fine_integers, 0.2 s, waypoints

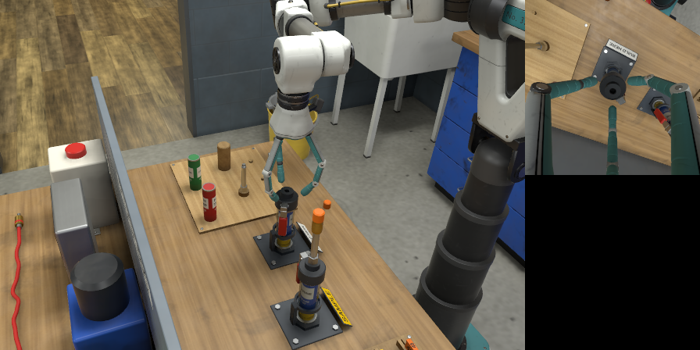R 469 -113 168, 0 0 -100, 9 100 0, 58, tips 0 -36 199, 31 17 199, -31 18 200. Base. Camera 842 607 804, -32 -73 -60, -92 38 2
46871,-11319,16767,-1355,-31368,-8,5819,0,-3554,19926,3065,1739,19905,-3090,1790,19977,0,0,0

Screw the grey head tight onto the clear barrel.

46899,-11315,16754,8403,-30244,-17,5792,0,-3547,19929,3018,1772,19907,-3085,1776,19983,0,-1,0
